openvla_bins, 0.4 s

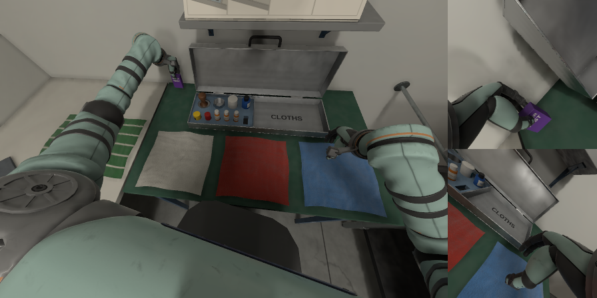R 323 -3 458, 4 47 88, 29 -85 44, 47, tips 12 10 104, 18 69 105, 3 69 105. L -225 -348 704, 5 45 89, -16 88 -44, 15, tips 13 -26 104, 18 -53 105, 3 -53 105. Base. Head 17 54. Camera 542, -4 -47 -88

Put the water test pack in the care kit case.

128 128 128 128 128 128 150 128 128 128 128 128 128 128 128 128 129 165 94 125 135 143 0 128 128 128 128 128 128 128 128 128 128 128 128 128 128
